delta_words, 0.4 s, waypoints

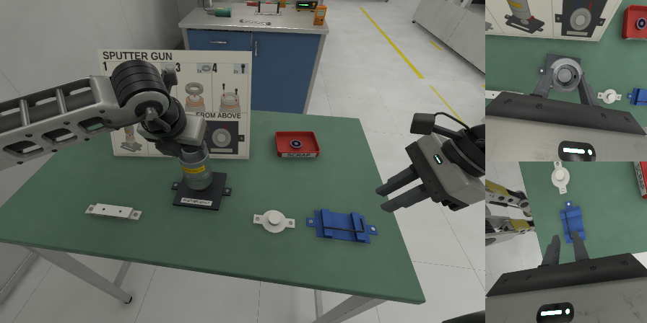R 267 345 230, -42 91 6, 13 0 99, 24. L -114 341 355, 10 91 41, 98 0 -22, 47. Base. Head -12 47. Camera 498, 0 73 68, 100 0 0

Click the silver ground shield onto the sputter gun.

L down 21 close 10 B500500500
